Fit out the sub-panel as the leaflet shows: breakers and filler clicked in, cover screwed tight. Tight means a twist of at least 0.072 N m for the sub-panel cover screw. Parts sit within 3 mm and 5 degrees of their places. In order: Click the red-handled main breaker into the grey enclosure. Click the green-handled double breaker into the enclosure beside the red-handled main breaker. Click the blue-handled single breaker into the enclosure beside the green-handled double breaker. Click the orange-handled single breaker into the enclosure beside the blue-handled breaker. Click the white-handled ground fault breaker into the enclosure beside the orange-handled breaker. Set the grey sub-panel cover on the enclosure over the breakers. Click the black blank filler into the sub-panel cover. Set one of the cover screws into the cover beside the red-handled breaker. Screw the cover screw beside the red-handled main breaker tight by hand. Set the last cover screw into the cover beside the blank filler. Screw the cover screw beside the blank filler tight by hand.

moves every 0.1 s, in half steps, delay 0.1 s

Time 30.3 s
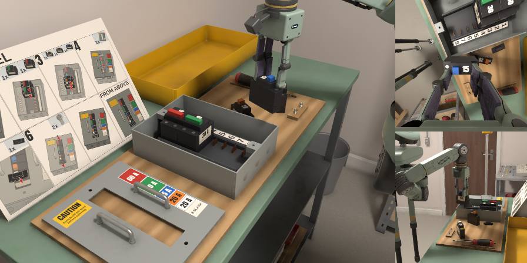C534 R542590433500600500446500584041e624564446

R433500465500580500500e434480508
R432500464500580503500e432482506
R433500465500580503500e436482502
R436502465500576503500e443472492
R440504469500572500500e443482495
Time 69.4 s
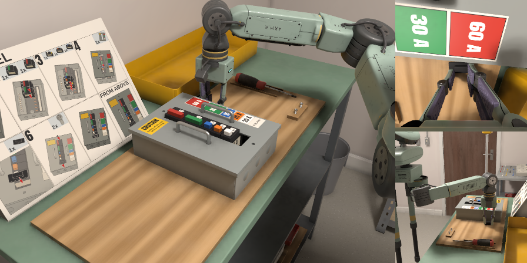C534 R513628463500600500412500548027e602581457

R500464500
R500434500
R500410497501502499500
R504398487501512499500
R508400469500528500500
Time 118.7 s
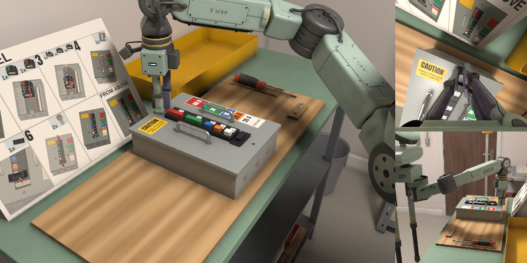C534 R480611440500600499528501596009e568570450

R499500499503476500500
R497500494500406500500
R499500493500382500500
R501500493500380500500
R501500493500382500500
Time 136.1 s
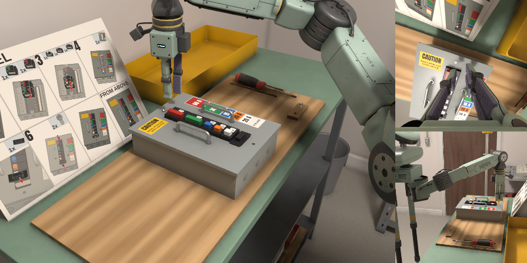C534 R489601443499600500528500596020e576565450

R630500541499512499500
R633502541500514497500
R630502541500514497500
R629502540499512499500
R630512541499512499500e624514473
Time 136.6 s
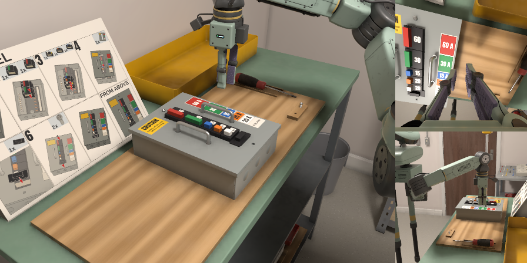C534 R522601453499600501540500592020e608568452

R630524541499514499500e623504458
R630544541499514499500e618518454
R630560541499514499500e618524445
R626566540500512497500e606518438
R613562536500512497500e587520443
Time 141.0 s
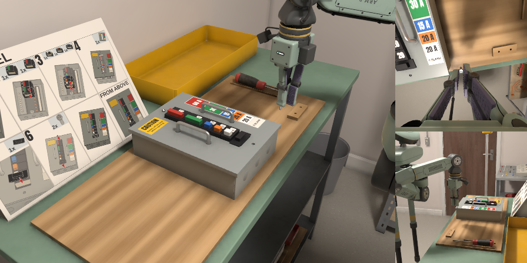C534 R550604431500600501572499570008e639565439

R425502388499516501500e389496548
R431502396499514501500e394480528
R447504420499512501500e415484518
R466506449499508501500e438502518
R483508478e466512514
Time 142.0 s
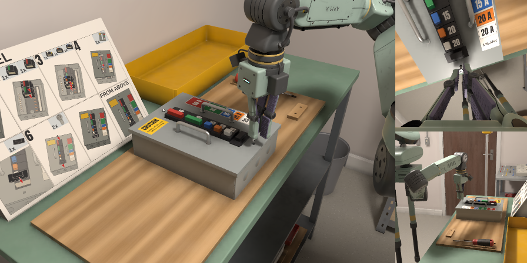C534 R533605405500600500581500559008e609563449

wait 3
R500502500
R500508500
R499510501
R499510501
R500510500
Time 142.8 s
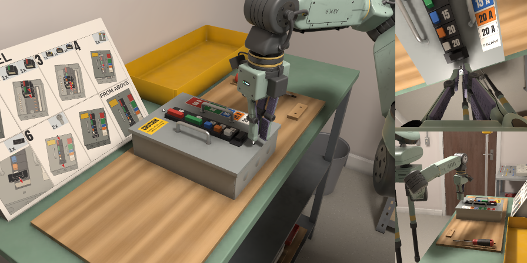C534 R533607405500600500581500559008e609563450

R500510500
R500510500
R500510500
R500512500
R500512500
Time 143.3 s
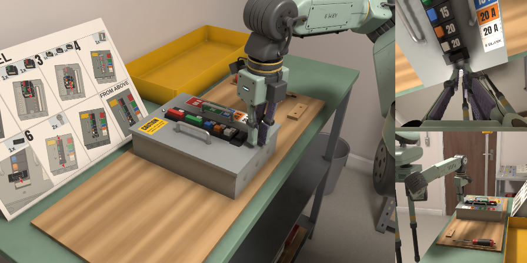C534 R533610405500600500581500559008e609564450

R500512500
R500510500
R500500500
hold
hold
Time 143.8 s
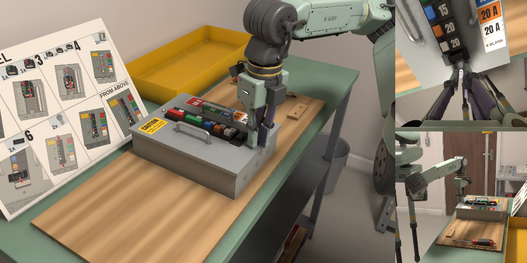C534 R533611405500600500581500559008e609565450

hold
hold
hold
R499500499500542500500e501492496
R496500499500584500500e494498500
R494500500500602500500e494498500
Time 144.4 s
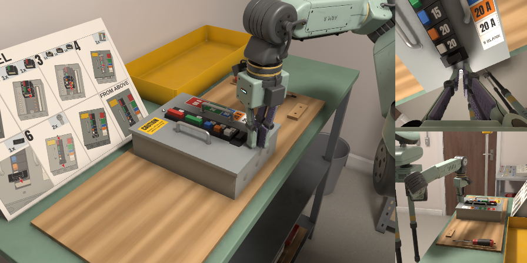C534 R532611405500600500591500542008e609564450

R494500500500598500505e493500501
R497500500500564500500
R499500501500524500500
R500500500500504500500
R500498500500494500500
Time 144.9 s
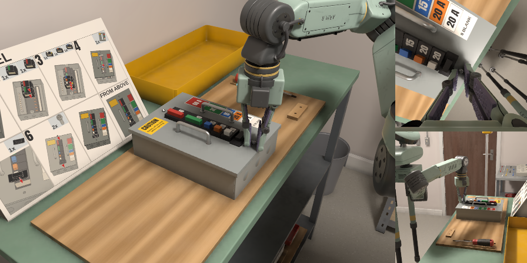C534 R532611405500600500599500487013e608563450

R503494500500456500500e485534519
R506490500500414500500
R504492501500394500500e478548523
R504494501500392500487e489526511
R506498503500392500500e501506501
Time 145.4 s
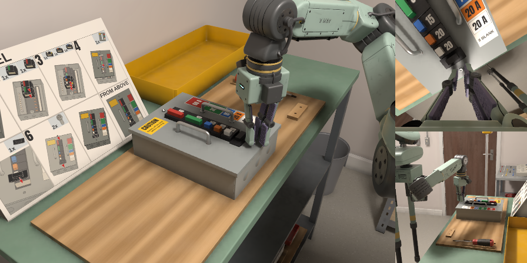C534 R532609405500600500589500546013e605572454

R504502504500398500500e508496497
R503506503500434500500
R501508501500476500500
R500508500
R500506500
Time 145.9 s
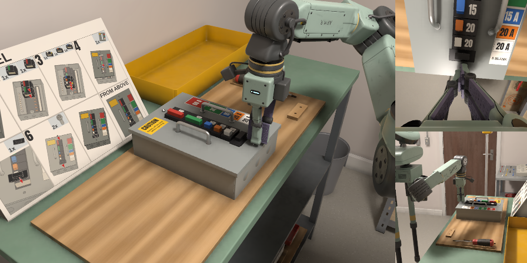C534 R533610405500600500548500588000e605573455

hold
hold
hold
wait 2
R500500500500500497510
R500496500500500497507
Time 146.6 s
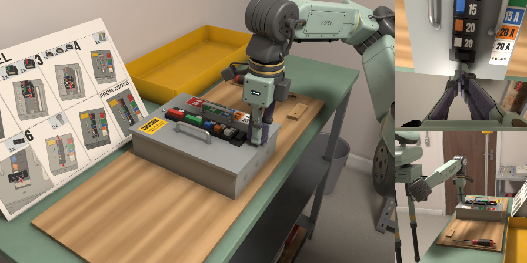C534 R533610405499600500548500587000e605574455

R500498500500500500500
hold
R500504500
R500506500
R500506500
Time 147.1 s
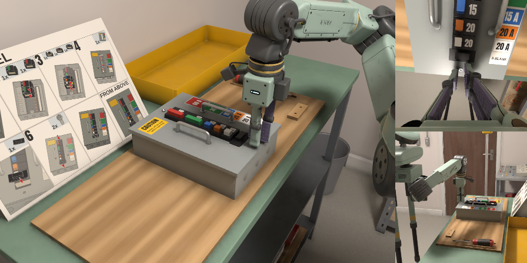C534 R533610405500600500548500588013e605573455

R500504500500500500495
hold
hold
hold
R499500501500508500500
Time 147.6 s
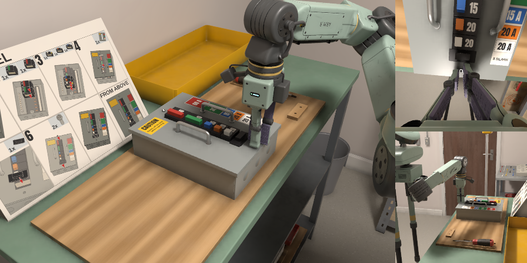C534 R533611405500600500548500588009e605574455

R499500499500544500500
R497500497500584500500
R494500497500606500500e522446474
R494500497500610500500e510466482
R494500500500610500500e497490494
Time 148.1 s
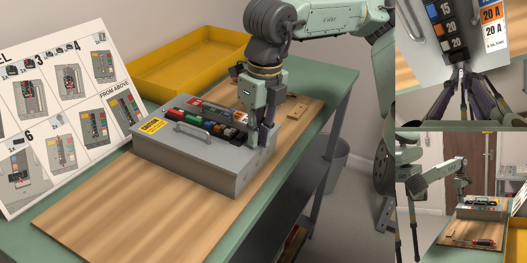C534 R533611405500600500585500553008e609565451

R494500500500596500505e490508504
R499500501500520500500e480532517
R504500501500442500500
R504500501500400500500e478548523
R504500501500390500500e487528513
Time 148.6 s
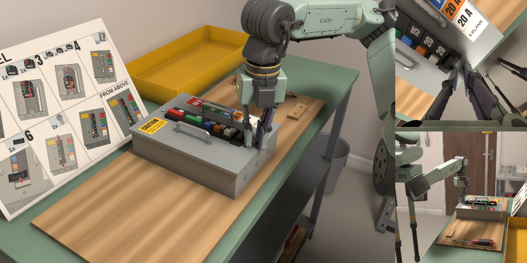C534 R532611405500600500598500518013e606570453

R506500503501392501500e504506501
R504500504501398501495e511496497
R503500503500434500500
R500500500500474500500
hold
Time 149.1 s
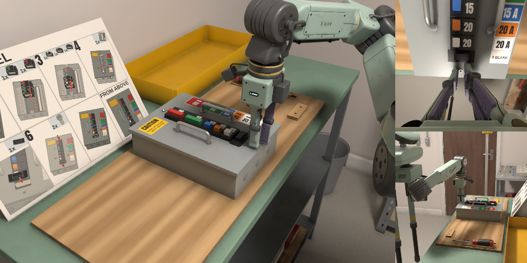C534 R533611405500600500550500587010e606573454

R500500500500508500500
R499500499500544500500
R497500497500584500500
R494500497500606500500e522444472
R494500497499612499500e504474487
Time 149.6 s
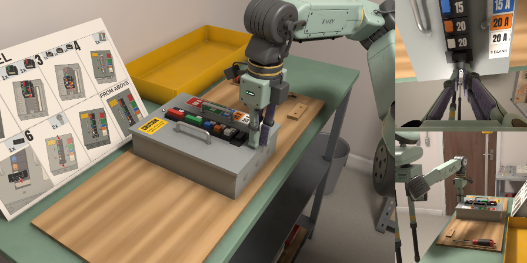C534 R533611405500600500572500569008e608568452

R494500500500610500500e497492497
R494500500500594500505e492502503
R500500500500520500500
R503500500500440500500e473554527
R504502501500398500500e476552524
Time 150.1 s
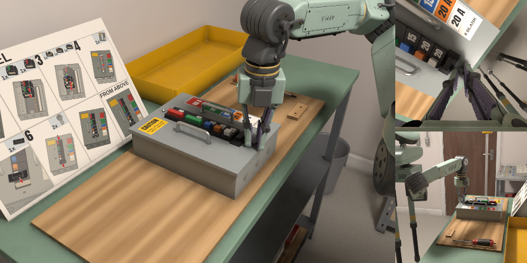C534 R532611404500600500600500501014e608566451

R506502503500392500500e487532513
R506500503501392501500e497512503
R504500504501400501495e507500499
R503500503500436500500e510492496
R501500501500474500500
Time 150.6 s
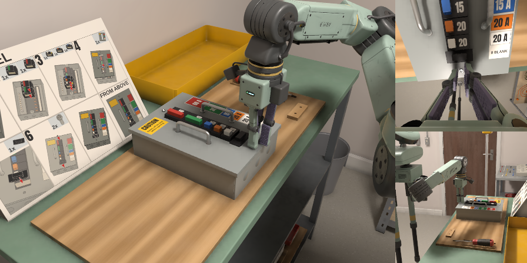C534 R533611405500600500558500581012e605573455

hold
R500500500500508500500
R499500499500544500500
R497500497500586500500
R496500496501606499500e515454479
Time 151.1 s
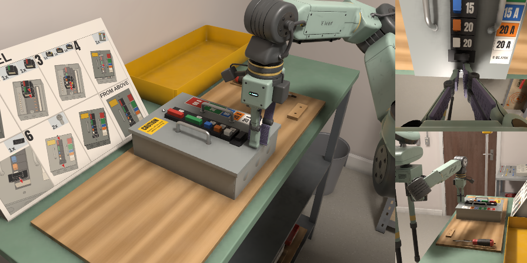C534 R533611405499600500559501581008e607570453

R494500497499608499500e500482492
R496500499499610499500e499490496
R494500500500596500505e494498500
R500500500500522500500
R503500500500440500500e475554529
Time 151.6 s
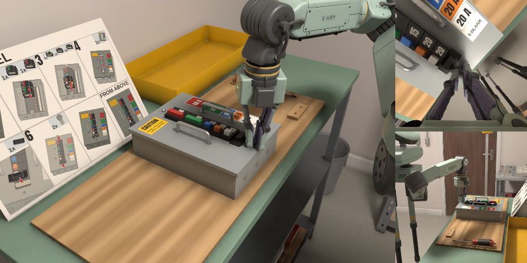C534 R532611404500600500600500499009e608564450

R504500501500400500500e471562530
R504500501500390500500e486534514
R506500503501390501500e504506501
R504500504501398501495e513492496
R503500503500434500500e510492496
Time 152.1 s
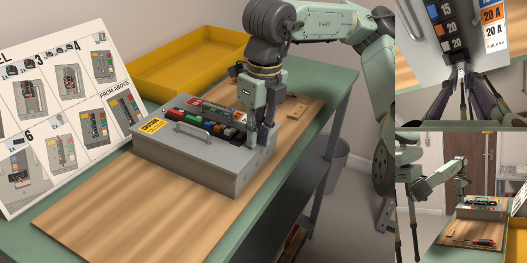C534 R533611405500600500571500570013e605573455

hold
R500500500
R500500500500508500500
R499500499500544500500
R497500497500584500500
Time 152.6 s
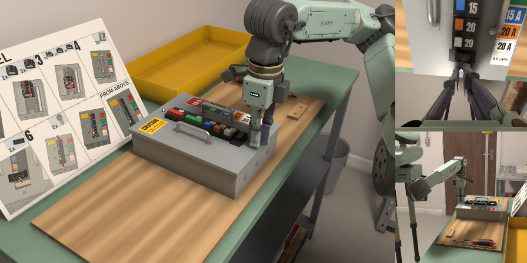C534 R533611405500600500550500587008e606572454

R494500497500606500500e515456479
R494500497500610500500e500482492
R494500500500610500500e490500502
R494500500500596500505e494498500
R499500501500522500500
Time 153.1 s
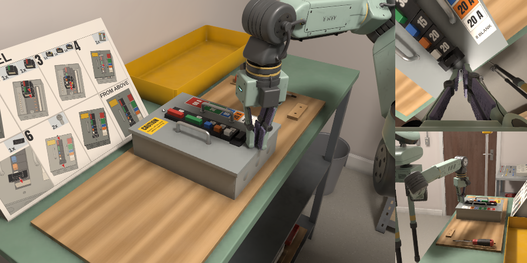C534 R532611404500600500599500517008e609564450

R503500500500442500500e476548524
R504500501500398500500e469562529
R506500503500390500500e483540517
R506500503500392500500e500510503
R506500503500398500500e511490494
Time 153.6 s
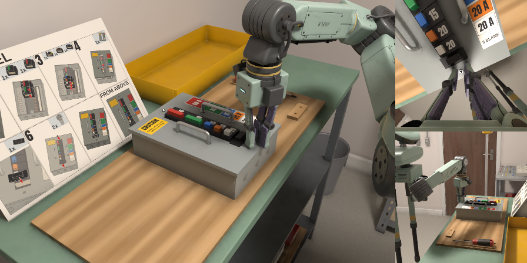C534 R533611405500600500584500555013e604574455

R503500503500436500500e513486493
R500500503500474500500
hold
hold
hold
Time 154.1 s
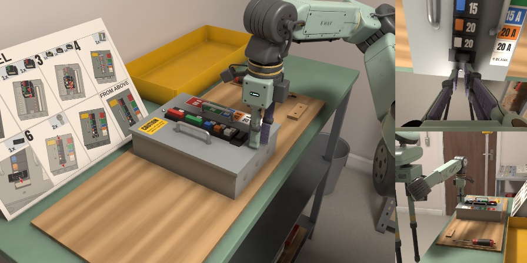C534 R533611405500600500548500588013e606572454

R500500500500500500495
hold
hold
hold
R500500500500508500500
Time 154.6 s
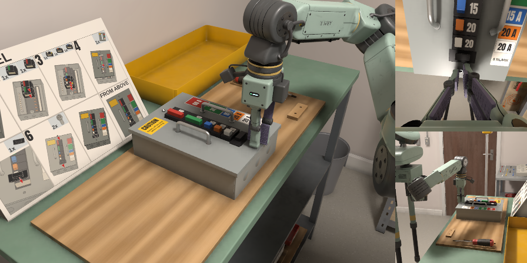C534 R533611405500600500548500588008e606572454

R499500499500546500500
R496500499500586500500
R494500497501606499500e517454477
R493500499501614499500e497486494
R493500499500612500500e493500501
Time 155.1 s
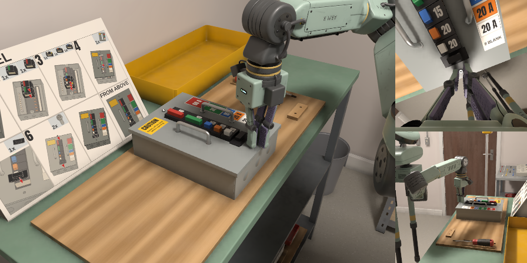C534 R532611405500600500590500544008e609564450

R494500500501598501505e499494499
R499500501501524501500
R501500501500438500500
R504500501500394500500
R506500503500388500500e482544519
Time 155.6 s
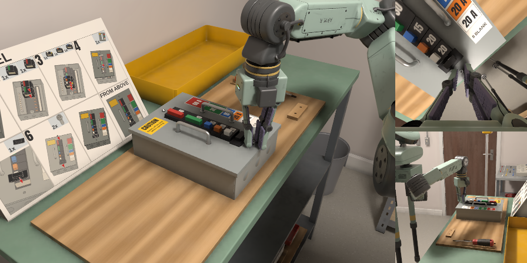C534 R532611405500600500597500526013e607568452

R506500503500386500500e499518507
R504500504500396500495e504506501
R503500503500434500500
R501502501500474500500
R501500501
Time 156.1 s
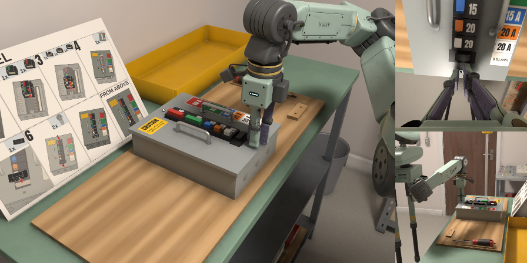C534 R533611405500600500548500588008e605574455

R500500500500508500500
R499500499500546500500
R497500497501588499500
R496500496501610499500e525438471
R494500497500616500500e513462482
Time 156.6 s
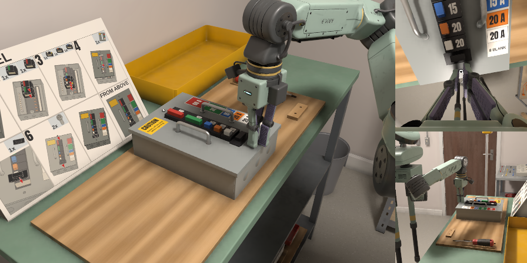C534 R533611405500600500579500561008e607569452

R493500499500612500500e499490496
R494500500500596500505e490506504
R497500500500524500500
R503500500500438500500e472556529
R506500500500396500500e478554526
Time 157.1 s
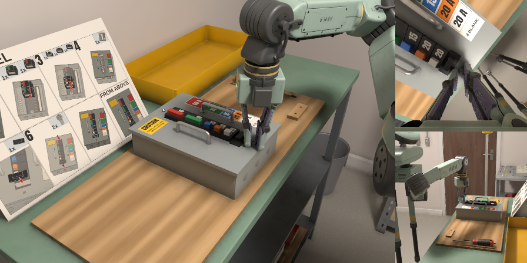C534 R532611405500600500600500507014e607566451

R506500503500388500500e499522510
R504500504500388500500e504506501
R504500504500396500495e506502500
R503500503500434500500
R501500501500474500500
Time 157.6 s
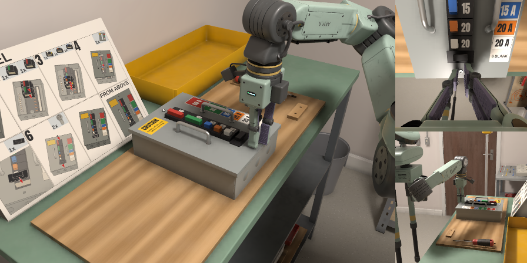C534 R533611406500600500552500586010e605573454

hold
R500500500500508500500
R499500499500546500500
R497500497500588500500
R497500497500608500500e524446473
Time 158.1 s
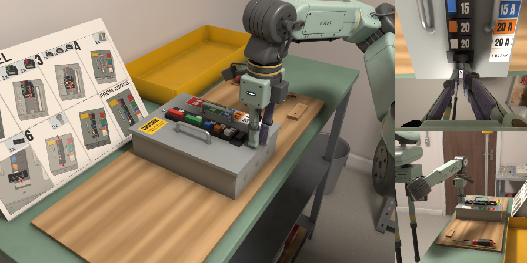C534 R533611405500600500565500576008e606572454

R494500497500612500500e510464482
R494500497500612500500e497488494
R494500500500596500505e490506504
R497500500500522500500e479534519
R503500500500438500500
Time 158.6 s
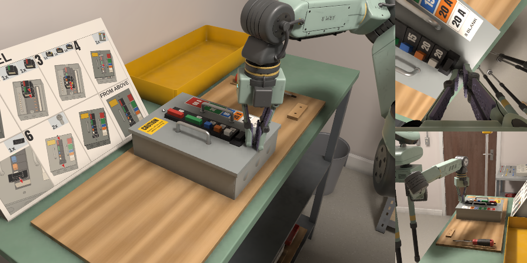C534 R532611405500600500600500495008e609564450

R504500501500396500500e478550523
R504500501500386500500e489532514
R506500503500386500500e503508503
R504500504500394500497e510498498
R503500503500434500500
